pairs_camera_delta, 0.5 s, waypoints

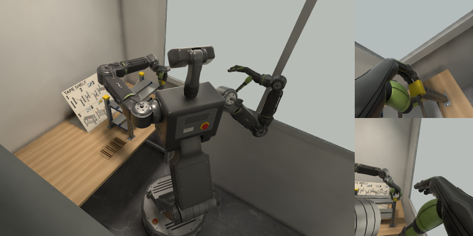R 306 -205 1147, -81 34 48, -33 -94 10, 96, tips 15 -12 123, 21 106 124, 4 106 125, -13 107 122, -28 104 102. L -105 -246 1442, -8 74 67, -46 57 -68, 25, tips 14 -27 124, 24 -67 125, 6 -68 125, -10 -43 56, -22 -42 51. Base. Camera 1863, 8 -72 -69

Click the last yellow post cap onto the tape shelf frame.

R: position x=+0 y=+1 z=-1 thumb thumb_x=+0 thumb_y=+0 thumb_z=+0 index index_x=+0 index_y=+0 index_z=+0 | L: position x=-1 y=+11 z=+8 rotation rx=-0.1 ry=-0.1 rz=+0.0 grip=-15 thumb thumb_x=+5 thumb_y=-30 thumb_z=-11 index index_x=-3 index_y=+15 index_z=-5 middle middle_x=+0 middle_y=+14 middle_z=-5 ring ring_x=+0 ring_y=+0 ring_z=+0 little little_x=+1 little_y=+1 little_z=+1 | base forward=+0 left=+0 turn_left=+0.0
